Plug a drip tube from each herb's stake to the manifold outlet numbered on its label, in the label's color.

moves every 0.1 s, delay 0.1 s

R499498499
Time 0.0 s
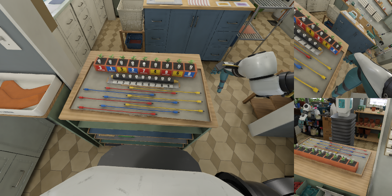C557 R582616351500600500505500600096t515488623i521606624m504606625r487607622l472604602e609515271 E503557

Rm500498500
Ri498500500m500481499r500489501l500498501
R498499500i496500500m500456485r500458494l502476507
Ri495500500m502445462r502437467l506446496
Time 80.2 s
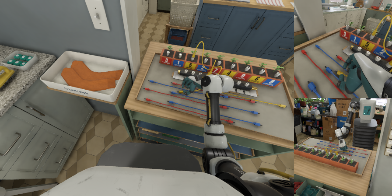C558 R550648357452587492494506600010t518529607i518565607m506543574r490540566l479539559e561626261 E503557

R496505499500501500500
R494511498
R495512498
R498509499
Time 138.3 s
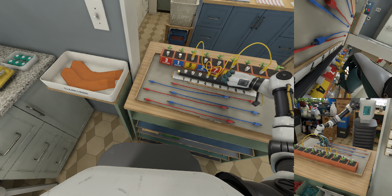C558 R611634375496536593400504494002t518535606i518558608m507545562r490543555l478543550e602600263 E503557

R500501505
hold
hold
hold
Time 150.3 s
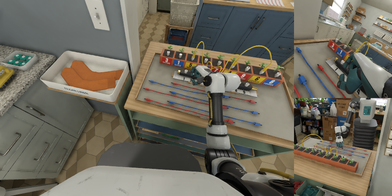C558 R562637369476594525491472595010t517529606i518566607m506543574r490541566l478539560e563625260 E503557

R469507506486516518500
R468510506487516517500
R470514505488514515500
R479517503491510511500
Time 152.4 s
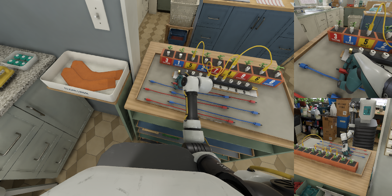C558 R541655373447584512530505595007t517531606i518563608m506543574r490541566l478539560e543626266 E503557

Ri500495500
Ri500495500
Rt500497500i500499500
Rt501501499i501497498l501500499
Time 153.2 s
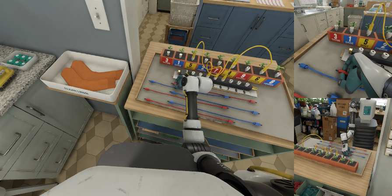C558 R541655373447584512530505595002t518533606i518558608m506543571r490541563l479539557e543626266 E503557

R499493499500499500500i500497499m500500497l500500498
R500491497500495500500m500500497r500500497l500500498
R503491493500489500500m500500497r500501498l500501498
R505493489500485500500t500502499m500501498
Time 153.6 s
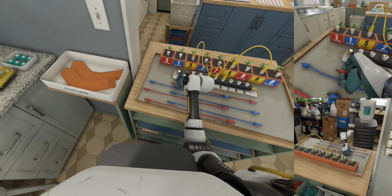C558 R541653372446584509524505597002t518534606i518558608m506543568r490541560l479539555e544626266 E503557

R506496487500482500500
R505498487500482500500
R505498489500485500500i501496498r499501499l500501499
R503500492500490500500i501497498m500500499
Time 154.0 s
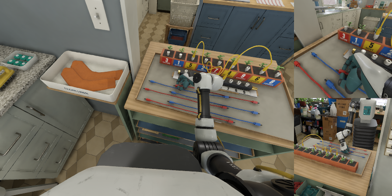C558 R544652366446584495499505600003t518533606i518558608m506544566r490541559l479540554e554625267 E503557

R501503495500494501500
R500503497
hold
hold
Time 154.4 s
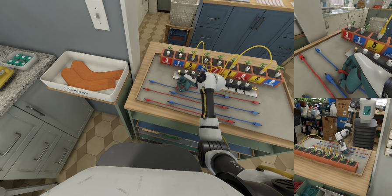C558 R544653364445583491491505600003t518533607i519558608m506544565r490542558l478541553e558624267 E503557

R499499499
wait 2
Rt500502499i500498499m500500501
Rt500501500i500499500m500500501
R499499499t500499500i500501500m500500499
Rt500497500i500503500m500500499
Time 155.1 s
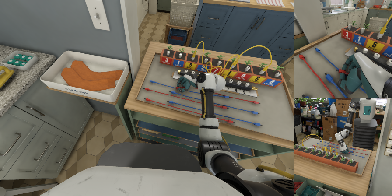C558 R545653364445583491492505600003t518533607i519558608m506544566r490542558l478541553e558624267 E503557

hold
Rt500499500i500503500m500500502r500499502l500499501
Rt500501500m500499505r500500502l501498503
R499500499i499501500m500500506r500500502l500499502
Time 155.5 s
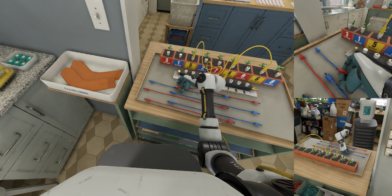C558 R545654364445583491492505600007t518531607i519561608m506544565r490542559l478541553e558624267 E503557

R499501500m500500506r500500502l500500502
Rm500500504r500500502l500500502
Rm500500502r500500502
R499498499m500500502r500500502l500500502
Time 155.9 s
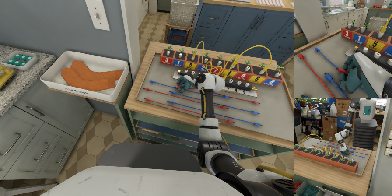C558 R545654364445583491492505600006t518532607i518562608m506543572r490541562l478540556e558624267 E503557

Rr500500502
Rt500505500i501495500r500499503l501499503
Rl501499502
Ri501495500
Rt500503497i500496497
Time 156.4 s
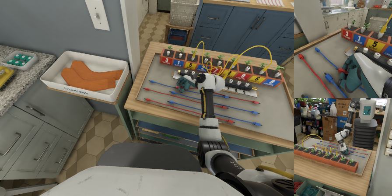C558 R545654364445583491492505600002t518534607i518560609m506543574r490541566l479539560e558624267 E503557

Rt501511492i502488492m500500497r500500498l500501498
Rt503519487i504482487r500500497l501500497
R499498499t503520487i504481487m500500497l501500497
R499495499t502517491i504483490m500500497r500500497l501501497
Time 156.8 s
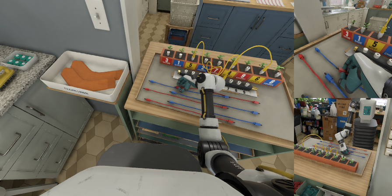C558 R545654364445583491492505600000t518535605i518558607m506543572r490541564l479539558e558624267 E503557

R499492499t501512494i503487493m500500497r500500497l501501497
R499490499t500508496i502490495m500500497
R499488499m500500497r500500497l500500498
R499487499m500500497l500500498
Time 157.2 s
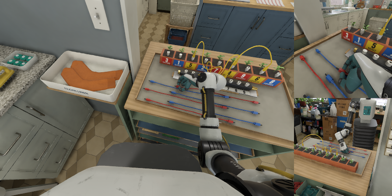C558 R545651364445583491492505600001t518535606i518558608m507544568r490541560l479540554e558624267 E503557

R499486499
R499487499t501509495m500500497r500501498l500501498
R499489499
R499493499
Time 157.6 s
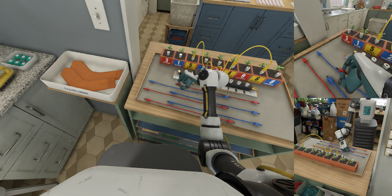C558 R545646364445583491492505600001t518535606i519558608m507544565r490541558l479541552e559624268 E503557

Rm500501499r500501499l500501499
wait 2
Rr499501499
R499499501
R499502504
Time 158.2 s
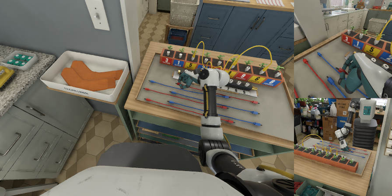C558 R545646364445583491492505600001t518535606i519558608m507544563r490542556l478542551e559624268 E503557

R498506507
R498510510
R498511511
R498511508
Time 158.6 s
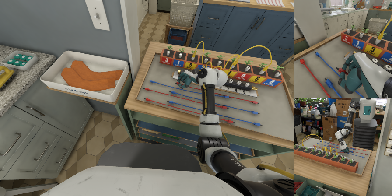C558 R544649367445583491492505600001t518535606i519558608m507544563r490543556l478542551e558623271 E503557

R499510506
R499509502
R499506500
hold
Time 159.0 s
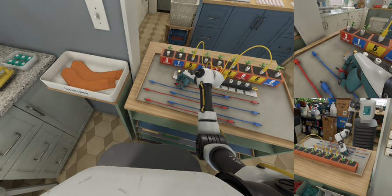C558 R544654370445583491491505600001t518535606i519558608m507545563r490543556l478542551e557622273 E503557

hold
hold
R499500499t500505498i501494497
Rt500501500i500499500
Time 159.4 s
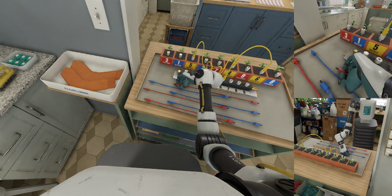C558 R544655370445583491492505600001t518535606i519558608m507545563r490543556l478542551e556622273 E503557

R500501499t500498500i500502500
R500503499t500496501i500504500
Rt500496500i500504500
hold
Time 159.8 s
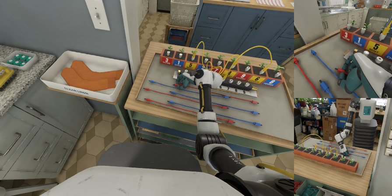C558 R544656370445583491492505600004t518533606i519560608m507545563r490543556l478542551e557622273 E503557

Ri499503501
Ri499503501
Rt499500500
Rt499504500i500497501m500499511r500498510l501497509
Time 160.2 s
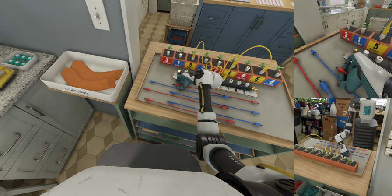C558 R544656370445583491492505600007t519531606i518561607m507545563r490543556l478542551e557622273 E503557

hold
Rt499504500i500496500
Rt500502498i500497498
Rt500503498m500500499r501500500l500501499
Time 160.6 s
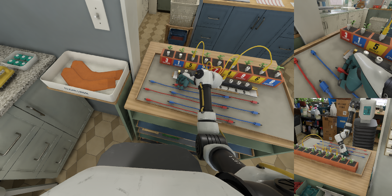C558 R544656371445583492492505600003t518533607i518560608m507543573r490540565l479539559e556622273 E503557

R499497499i501496498r500500499
R499494499m500500498r500500498l500501498
R499490499500500500500
R499487499t500504499m500500498
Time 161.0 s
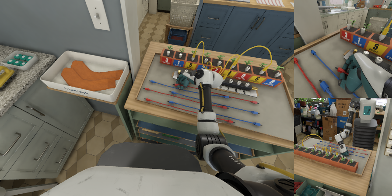C558 R544655370446583491492505600003t517533606i518559607m507543572r490541564l478540558e557622273 E503557

R498486499i500496499r500500498l501500499
R498486499t501505498m500500498l501500498
R499486500t501506498i501495498m500500497r500501498
R499488500t501506497i501494497r500501498l500501498
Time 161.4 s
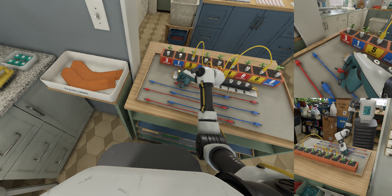C558 R544650370446583491492505600002t517534606i518558608m507543570r490541562l479540556e557622273 E503557

R499492499t501507497m500500498r500501498
Ri501493496m500501498r500501498l500501498
R499498499t501508496i501492496m500501498r500501498
Rt501509496i502491496m500501498r500501498l500500498
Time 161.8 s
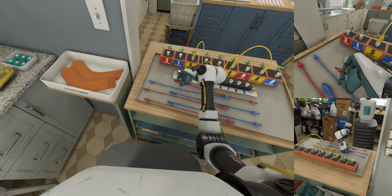C558 R544647370446583491492505600001t517535606i518558608m507543568r490541560l479541554e557621273 E503557

hold
Rt501510495i502490495m500500498r500500498
hold
hold
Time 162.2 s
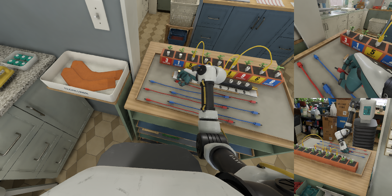C558 R544647370446583491492505600001t517535606i519558608m507545565r490542558l478541552e557621273 E503557

Rt502511495i502490494m500500499r500501499l500501499
hold
hold
hold
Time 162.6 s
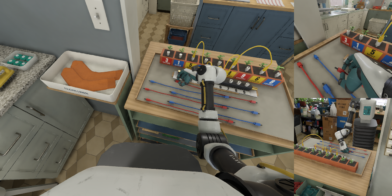C558 R544647370446583491492505600001t518535606i519558608m507545564r490543557l478541552e557621273 E503557

hold
hold
R507486498504496497500
R517475496509492494500
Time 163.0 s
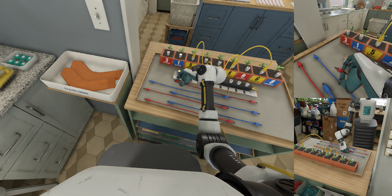C558 R544647370446584491491504599001t518535607i520558608m507545563r490543557l478542551e557621273 E503557

R528475495514488491500
R534481493517485490500
R536484493519483489500t501512494i501489493m500501499
R533487494519483488500
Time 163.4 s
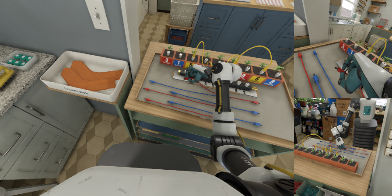C558 R558637369459591502471485594001t518535607i520558608m507545563r490543557l478542551e569619271 E503557

R531489494519483488500t502514492i502487491
R529489494519483488500t502516490i503485490
R529490494519483488500t503518488i504483488
R529491494519483488500t503520487i504481487
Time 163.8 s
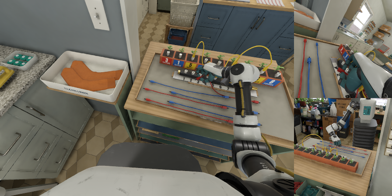C558 R572633367473594520444468576002t518535607i518558608m507545562r490543557l478542551e584615265 E503557

R528492494519484488500t503521486i504481486
R528494494519485487500i505480486
R528495494519488484500i504480485
R529496493520492482500t503518489i504483488r500500499l500500499
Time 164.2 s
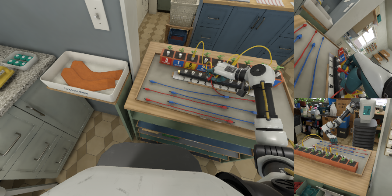C558 R586631366484589542422463550001t518535606i518558608m507545562r490543557l478542551e596608260 E503557

R529497493521493482500t502514492i503487492m500500499r499501498
R529499493521494482500t501511493i502489493
R530499494521494481500t501510494i502490494
R532500494521493481500
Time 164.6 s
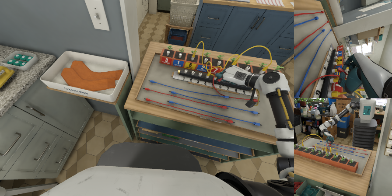C558 R599630364501574567409473531002t518535606i518558608m507545562r489544555l478542550e605601250 E503557

R535501495521493481500m500500501r500500501
R537502498520494482500
R533504506518495483500
R528506515516495485500
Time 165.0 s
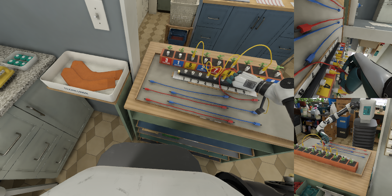C558 R616630364511549587402492517002t518535606i518558608m507545562r490544556l478542550e612594244 E503557

R517507520510497491500
R509506521504499496500
R504505517
R502504512
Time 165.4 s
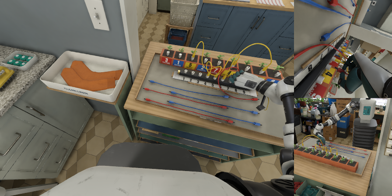C558 R623633373512536593401501513002t518535606i518558608m507546563r490544556l478542550e607598255 E503557

R500501505500500500500
hold
hold
R499498499
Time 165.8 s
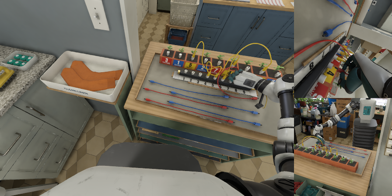C558 R624634375512536593401501512002t518535606i518558608m507546563r490544556l478542550e604598260 E503557

hold
hold
hold
hold
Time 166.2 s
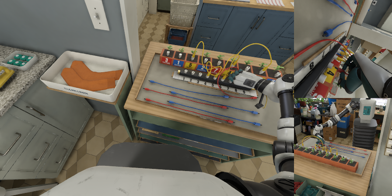C558 R624634375512536593401501513002t518535606i518558608m507546563r490544556l478542550e604598260 E503557

hold
hold
hold
hold
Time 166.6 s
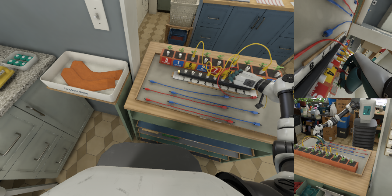C558 R624634375512536593401501513002t518535606i518558608m507546563r490544556l478542550e604598260 E503557

hold
hold
hold
hold
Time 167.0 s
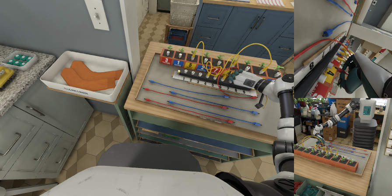C558 R624634375512536593401501513002t518535606i518558608m507546563r490544556l478542550e604598260 E503557

hold
hold
hold
hold
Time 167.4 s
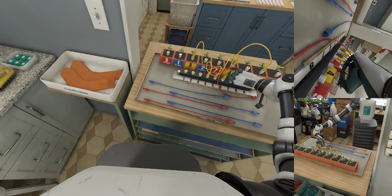C558 R624634375512536593401501513002t518535606i518558608m507546563r490544556l478542550e604598260 E503557

hold
hold
hold
hold
R498500498500499497500
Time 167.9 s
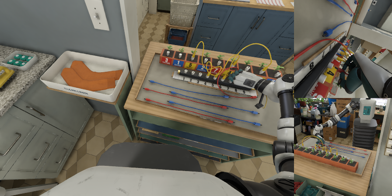C558 R624634375512536593401501513002t518535606i518558608m507546563r490544556l478542550e604598260 E503557

R498502498499499495500
R498503498
R499502499500500499500
R499501499
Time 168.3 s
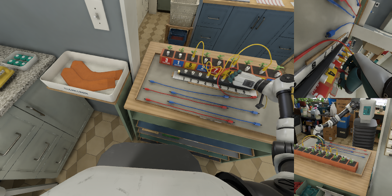C558 R624636375513536592401505512002t518535606i518558608m507546563r490544556l478542550e604599260 E503557

R499501499
R498503497
R498503496
R499502496t501512494i502489493
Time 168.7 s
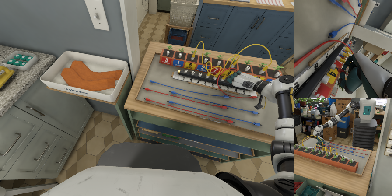C558 R624637375513536592401505512002t518535606i518558608m507546563r490544556l478542550e603599260 E503557

Rt502514492i503487491
Rt503516491i504485490
Rt503518489i504483488
Rt503520487i504481486
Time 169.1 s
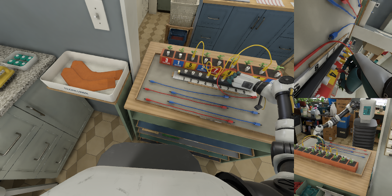C558 R624637374513536593401505512002t517535606i518558608m507546563r490544556l478542550e604599260 E503557

Rt504522485i505480485
R499503497
R499505497
R499507497
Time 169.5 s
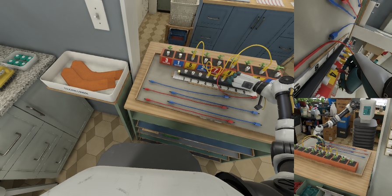C558 R624638374513535593401505512002t517535606i518558608m507546563r490544556l478542550e604599260 E503557

R500506497
R500506497
R499506497
hold
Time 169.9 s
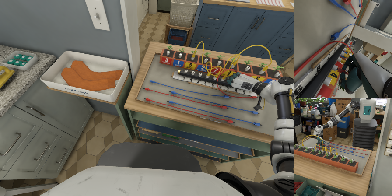C558 R624639374513535593401505512001t516535606i518558608m507546563r490544556l478542550e604600261 E503557

hold
hold
hold
hold
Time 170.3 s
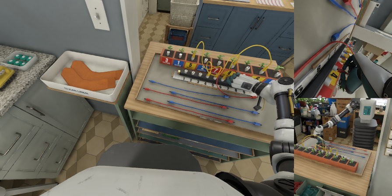C558 R624639374513535593401505512001t516535606i518558608m507546563r490544556l478542550e604600261 E503557

hold
R500502497t504518489i504483488
R500500497t502507496i502493496
R500499497t500499500i500501500
R499497498t500497500i500503500
